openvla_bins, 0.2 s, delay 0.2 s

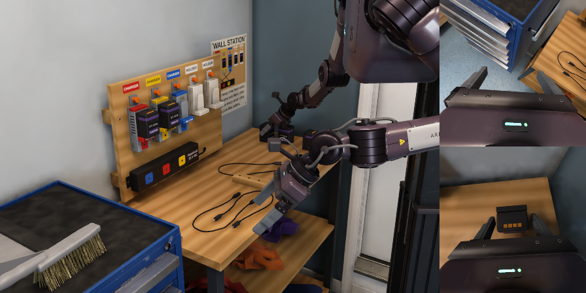R 212 -74 1951, -52 55 65, 58 -32 75, 78. L 87 145 955, -62 70 35, 9 -39 92, 110. Base. Camera 719, -3 -93 -37

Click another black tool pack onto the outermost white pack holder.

128 128 128 129 128 128 93 128 128 128 128 128 128 255 128 128 128
